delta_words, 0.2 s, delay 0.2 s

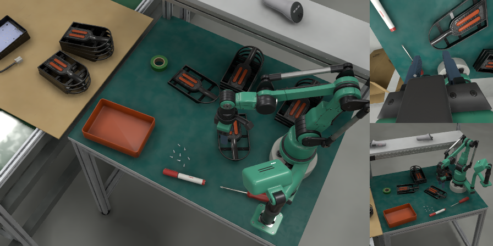R 154 1160 647, 10 99 -2, 36 -1 93, 38. Camera 2063, 2 86 51, 100 -3 0

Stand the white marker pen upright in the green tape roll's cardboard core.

R left 77 down 54 near 50 tipnear 1 ccw 3 tipright 2
